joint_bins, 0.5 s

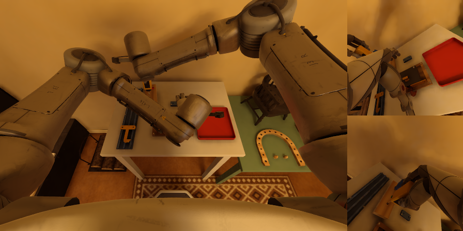R joints 96 20 -96 95 55 -69 101, 661 142 243, 0 0 -100, 99 11 0, 36, tips 14 23 134, 25 75 135, 7 75 135, -11 75 131. L joints 79 22 -94 130 41 -105 133, 463 -59 176, 0 0 -100, -99 -14 0, 104, tips 6 38 115, 25 -142 112, 7 -143 112, -11 -143 108. Torso joints 844. Base. Head 0 55. Camera 130 1 680, 57 0 -82, 0 -100 0

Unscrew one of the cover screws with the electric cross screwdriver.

133 133 134 138 141 96 161 52 128 128 128 128 128 128 128 128 128 128 128 128 128 128 128 128 128 128 128 255 128 128 128 128 128 128 128 128 128 128 128 128 128 128 128 128 128 128
